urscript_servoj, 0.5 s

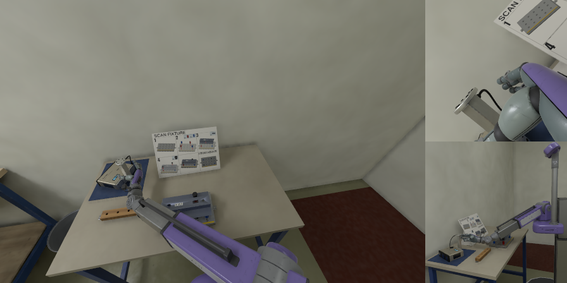R joints -40 69 199 56 43 35, 756 465 138, 74 68 3, 67 -73 10, 93, tips 15 -10 122, 21 103 119, 4 105 123, -13 106 120, -28 101 98. Torso joints 709. Base. Head -16 39. Camera 38 149 840, 74 -22 -63, -28 -96 0
servoj([-0.7013, 1.2061, 0.199, 0.9852, 0.7449, 0.6143])
rq_move(0)
set_thumb([0.015, -0.010, 0.122])
set_index([0.021, 0.103, 0.119])
set_middle([0.004, 0.105, 0.123])
set_ring([-0.013, 0.106, 0.120])
set_little([-0.028, 0.101, 0.098])
set_torso([0.709])
set_base([0.000, 0.000, 0.0000])
set_head([-0.2852, 0.6863])

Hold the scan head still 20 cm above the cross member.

servoj([-0.7064, 1.2329, 0.280, 1.0145, 0.7333, 0.5775])
set_index([0.021, 0.104, 0.119])
set_little([-0.028, 0.102, 0.099])
